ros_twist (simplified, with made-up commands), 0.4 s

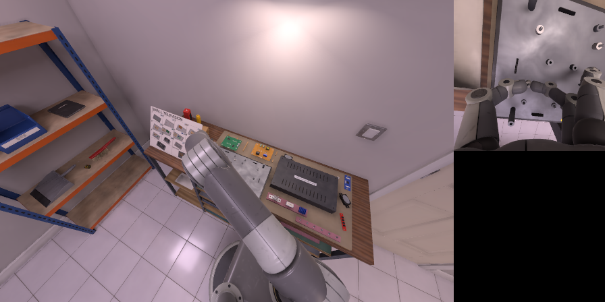R 454 537 898, 19 -6 -98, 17 -98 10, 4, tips 0 -16 158, 30 111 168, 0 12 161, -30 111 167. Base. Head 28 52. Camera 6 192 1741, 54 29 -79, 47 -88 0

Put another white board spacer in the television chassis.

twist: {linear: {x: -0.001, y: 0.001, z: -0.006}, angular: {x: 0.00, y: 0.00, z: 0.00}}
gripper: {position: 0.000}
thumb: {thumb_x: 0.000, thumb_y: 0.000, thumb_z: 0.000}
index: {index_x: 0.000, index_y: 0.000, index_z: 0.000}
middle: {middle_x: 0.000, middle_y: 0.000, middle_z: 0.000}
ring: {ring_x: 0.000, ring_y: 0.000, ring_z: 0.000}
cmd_vel: {linear: {x: 0.000, y: 0.000}, angular: {z: 0.000}}
head: {pan: 0.00, tilt: 0.00}
